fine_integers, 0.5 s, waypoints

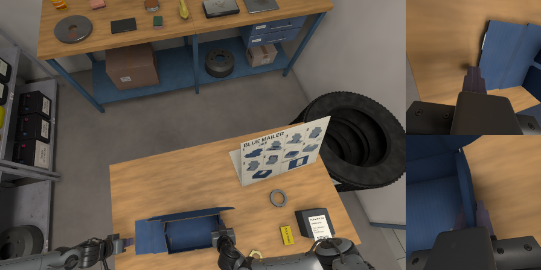R 157 -78 25, 47 13 -87, 24 -97 -1, 13. L 39 316 30, 9 -37 -92, 23 -90 38, 0. Base. Camera 216 6 998, 36 4 -93, 11 -99 0
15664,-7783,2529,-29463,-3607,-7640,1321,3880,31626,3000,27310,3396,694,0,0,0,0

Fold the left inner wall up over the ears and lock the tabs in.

15773,-7887,2433,-28731,-3212,-7572,694,4343,29835,4331,27057,3456,700,4000,-1,-3,0
